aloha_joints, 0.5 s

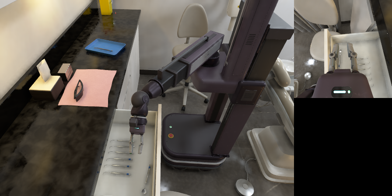R joints -54 74 72 37 -48 -47, 420 666 278, 3 80 -60, 100 -5 -2, 21. Torso joints 622. Camera 353 1057 914, 5 -73 -68, -100 -7 0
[-0.949, 0.074, 0.072, 0.639, -0.839, -0.818, 0.30, 0.622]

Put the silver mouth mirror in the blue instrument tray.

[-0.947, 0.073, 0.071, 0.659, -0.827, -0.833, 0.30, 0.564]
